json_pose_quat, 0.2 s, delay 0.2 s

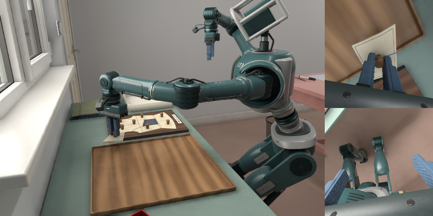R 281 -178 294, 0 0 -100, 0 -100 0, 110. L 577 387 76, 1 0 -100, 96 -28 1, 14. Base. Camera 90 1295 495, 29 -91 -31, -96 -29 -5
{"right": {"position": [0.281, -0.178, 0.294], "rotation": [0.000, 1.000, 0.000, 0.000], "gripper": 0.110}, "left": {"position": [0.577, 0.387, 0.076], "rotation": [0.002, 0.800, 0.600, 0.005], "gripper": 0.014}, "base": [0.000, 0.000, 0.000]}

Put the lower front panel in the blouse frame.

{"left": {"position": [0.560, 0.282, 0.078], "rotation": [0.002, 0.776, 0.630, 0.004], "gripper": 0.000}}
